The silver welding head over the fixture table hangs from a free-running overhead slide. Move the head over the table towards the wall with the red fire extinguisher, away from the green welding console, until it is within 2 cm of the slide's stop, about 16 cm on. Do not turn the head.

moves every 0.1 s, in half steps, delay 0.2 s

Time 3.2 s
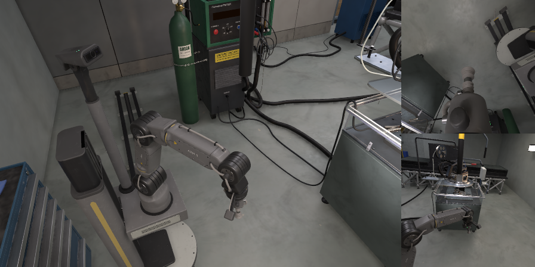C540 R520684364507599484400508506040e447636424

hold
R500496500
R500484500e500484500
R500470500e500468500
R500460500e500460500
R500450500e500460500
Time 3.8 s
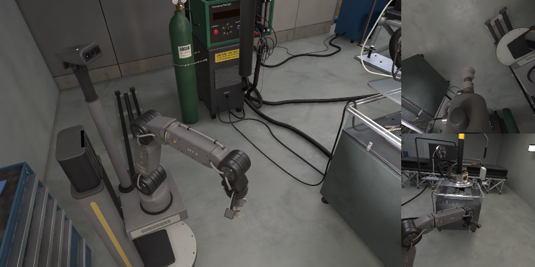C540 R520681364507599484400508506040e447635425

R500450500e500460500
R500458500e500460500
R500460500e500460500
R500462500e500460500
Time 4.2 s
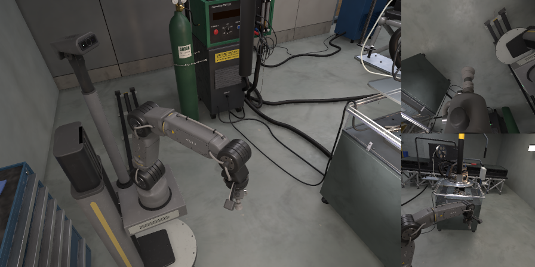C540 R520672364507599484400508506040e447626424

R500462500e500460500
R500462500e500460500
R500462500e500460500
R500460500e500460500
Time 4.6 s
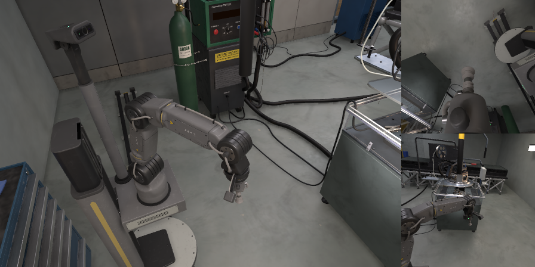C540 R520662364507599484400508506040e447617424

R500466500e500460500
R500478500e500464500
hold
hold
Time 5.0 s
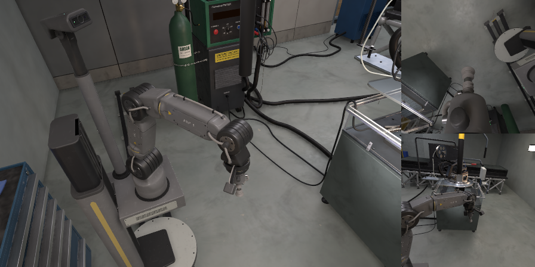C540 R520654364507599484400508506040e447609424

hold
hold
hold
R497492516495500498500
R495486535488500496500
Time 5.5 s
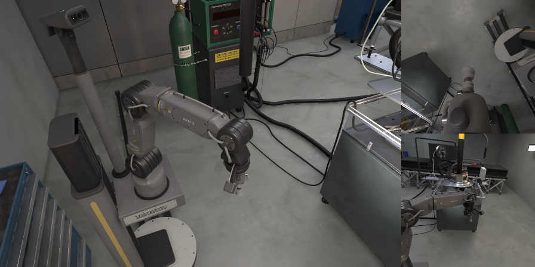C540 R520654364507599484400508506040e446606425

R490478556480502492500
R488472570475502489500
R486462583473502488500
R486456587470502487500
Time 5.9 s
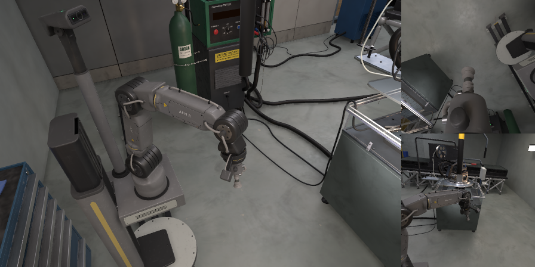C540 R519651371510597476401512506040e440605430

R486452587468502488500
R487446587468502488500
R490440582468504488500
R491434577468504488500
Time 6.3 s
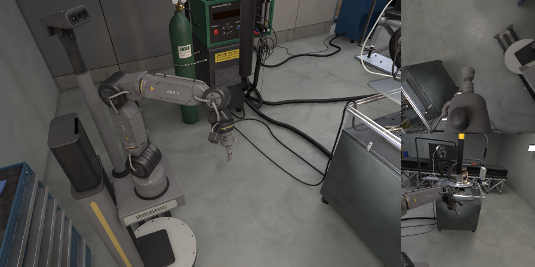C540 R515642390519587455403523503040e423604439

R494426570468502488500
R495420561470502487500e484504520
R498414549470502487500
R501406540468502486500
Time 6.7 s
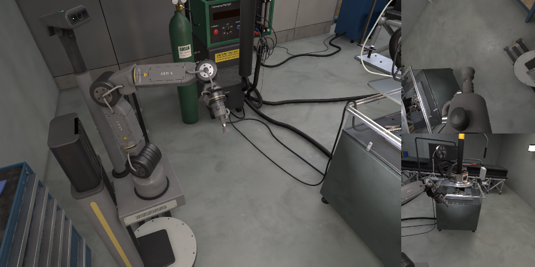C540 R513627407526571435405533498040e414606443

R505402526468502486500
R506400513468502488500
R510400499468502488500
R513400487466504486500
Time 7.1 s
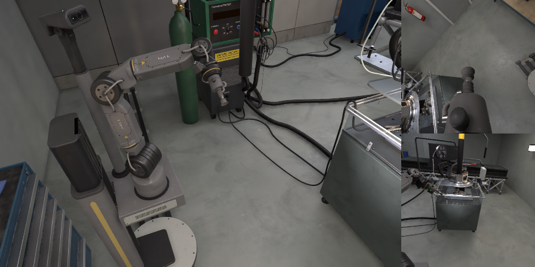C540 R513610416531553421409540492040e414606446

R513402476466504486500
R515404470468502486500
R515412465470502487500
R515424463471502489500
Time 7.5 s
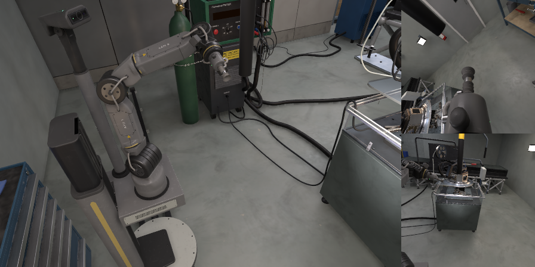C540 R515585414533527410414547482040e419605445

R512438468476502491500
R509452471481502494500
R507466478
R504478486
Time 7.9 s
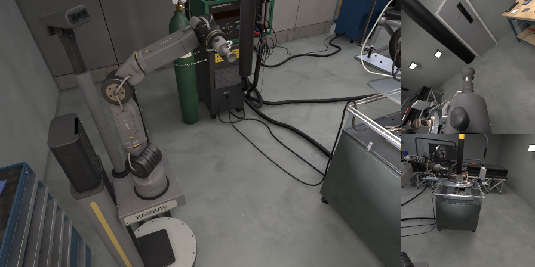C540 R518568408533505406418550474040e424604443

R504490492
hold
hold
hold
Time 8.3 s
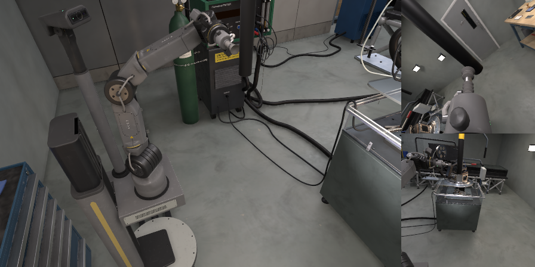C540 R519563404533501406418550472040e427604442

R504500492
R509500484
R512500479
R513500476
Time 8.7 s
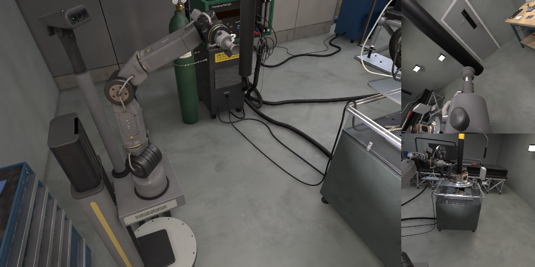C540 R520562403533500406418550472040e427604442

R511500477
R509500478
R506500481
R506500481
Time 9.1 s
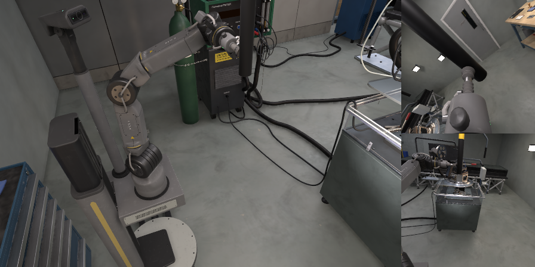C540 R522562399533501406418550472040e429604441

R507500478
R507500472
R511500464
R515500452500500500500
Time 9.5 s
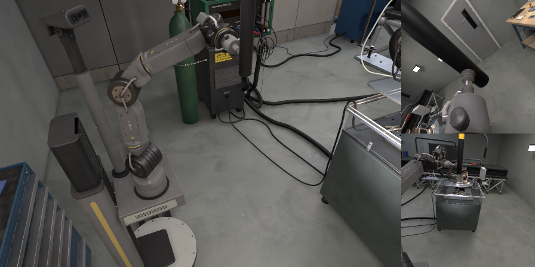C540 R524562395533500406418550471040e431604440

R519502438
R522502427
R522502421
R522502421
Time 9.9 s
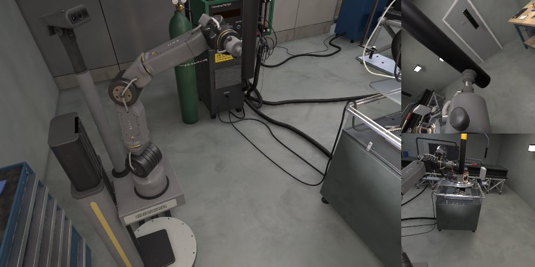C540 R526562391534499406419550470040e432604439

R520502423
R520502428
R520502434
R520502440
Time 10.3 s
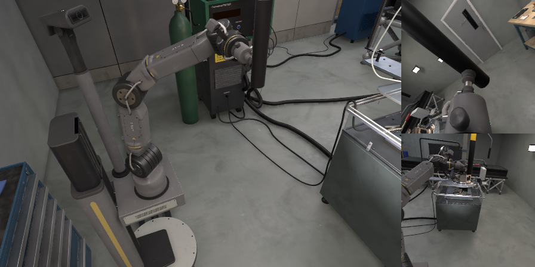C540 R530562379534500406418550471040e436604436

R517502445
R515502451
R514502455
R513502458
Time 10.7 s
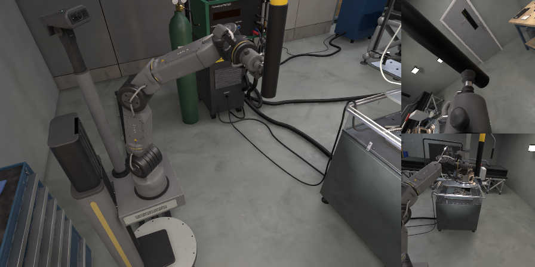C540 R533562368533500406418550471040e442605432

R512502460
R510502463
R509502465
R509502470
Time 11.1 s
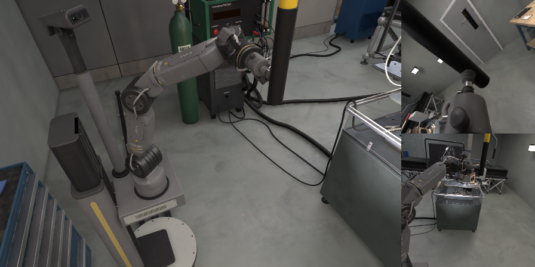C540 R535562363534500406418550471040e445605429

R508502474
R507502478
hold
R504502486
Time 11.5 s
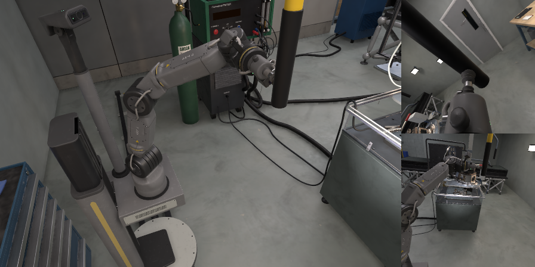C540 R536562360534500406418550471040e447606428

hold
hold
R498502501
R493502515
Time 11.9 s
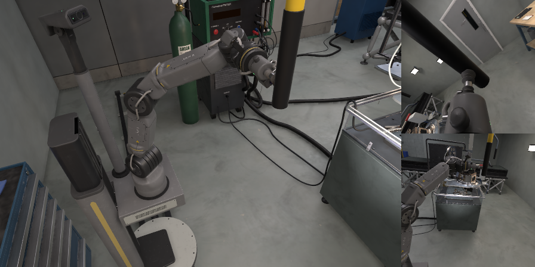C540 R536562359534500406418550471040e448606427

R486502539
R480502558
R477500569
R478498567
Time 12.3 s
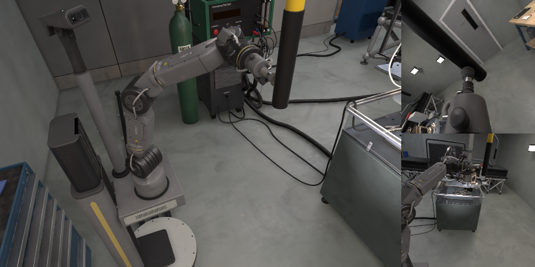C540 R535562363533500406418550471040e445605430

R483500550
R488500534
R493500517
hold
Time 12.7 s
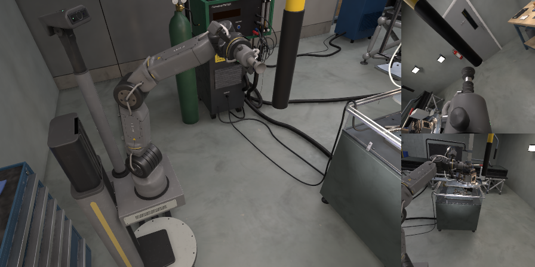C540 R530562377533500406418550471040e438604435

hold
hold
hold
hold
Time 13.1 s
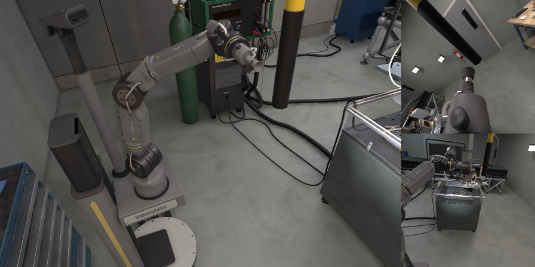C540 R529562379533500406418550471040e437604436

hold
hold
hold
hold
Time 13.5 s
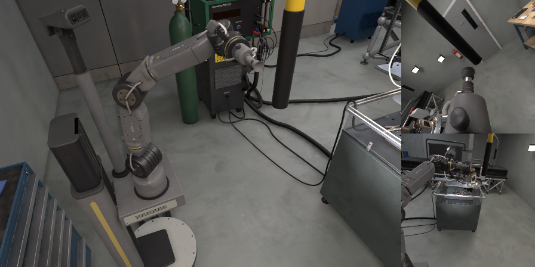C540 R529562379533500406418550471040e437604436

hold
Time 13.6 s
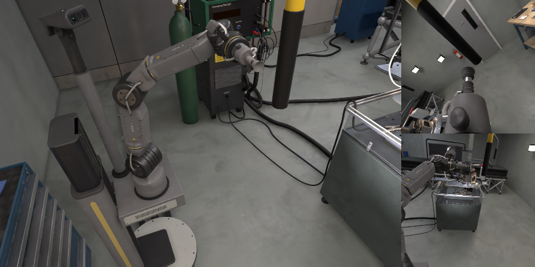C540 R529562379533500406418550471040e437604436

hold
hold
hold
hold
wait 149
done
